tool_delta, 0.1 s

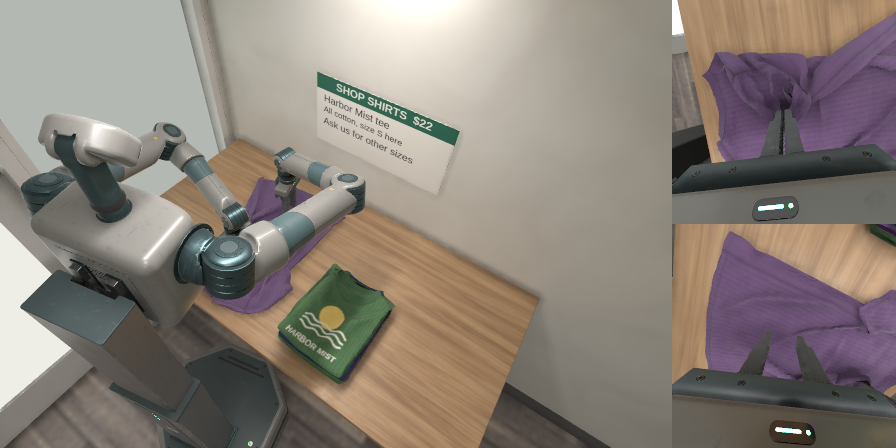R -139 1187 1027, -1 100 0, -37 0 -93, 46. L -341 1237 850, -20 97 14, 57 0 82, 4. Base. Camera 1319, 3 78 63, 100 -4 0

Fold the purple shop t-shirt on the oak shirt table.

R500500500500500500500 L481483496499500503496 B514503510
